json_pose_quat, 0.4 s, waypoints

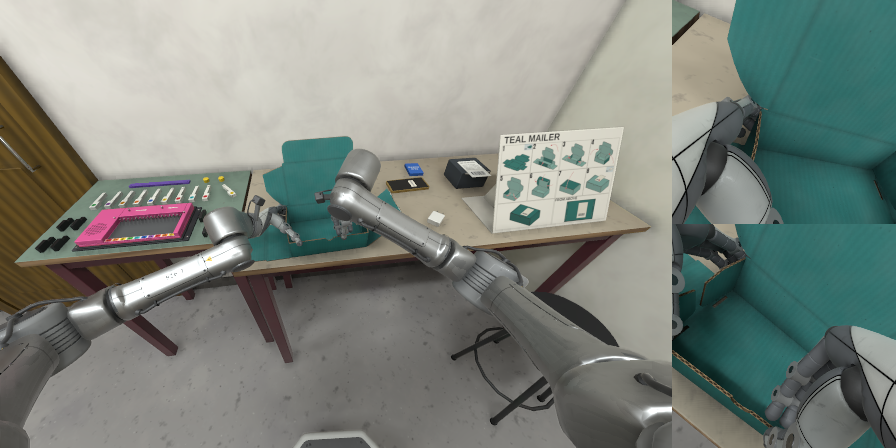R 625 -40 935, -22 -4 -98, 95 21 -22, 4, tips 15 29 133, 24 49 132, 7 51 132, -11 50 128. L 675 84 913, 10 -82 -56, -93 -28 24, 104, tips 6 40 114, 25 -142 112, 6 -143 112, -11 -143 108. Base. Camera 138 -2 1423, 73 -3 -69, -5 -100 0
{"right": {"position": [0.625, -0.040, 0.935], "rotation": [0.070, -0.624, -0.773, 0.086], "gripper": 0.004, "thumb": [0.015, 0.029, 0.133], "index": [0.024, 0.049, 0.132], "middle": [0.007, 0.051, 0.132], "ring": [-0.011, 0.050, 0.128]}, "left": {"position": [0.675, 0.084, 0.913], "rotation": [0.359, 0.739, -0.483, 0.304], "gripper": 0.104, "thumb": [0.006, 0.040, 0.114], "index": [0.025, -0.142, 0.112], "middle": [0.006, -0.143, 0.112], "ring": [-0.011, -0.143, 0.108]}, "base": [0.000, 0.000, 0.000]}

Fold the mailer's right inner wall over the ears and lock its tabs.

{"right": {"position": [0.621, -0.067, 0.970], "rotation": [0.024, -0.536, -0.844, 0.017], "gripper": 0.015, "thumb": [0.015, 0.031, 0.134], "index": [0.025, 0.063, 0.135], "middle": [0.007, 0.063, 0.135], "ring": [-0.011, 0.063, 0.131]}, "left": {"position": [0.674, 0.083, 0.909], "rotation": [0.351, 0.734, -0.491, 0.310], "thumb": [0.006, 0.039, 0.115], "index": [0.026, -0.139, 0.115], "middle": [0.006, -0.143, 0.113], "ring": [-0.011, -0.143, 0.109]}}
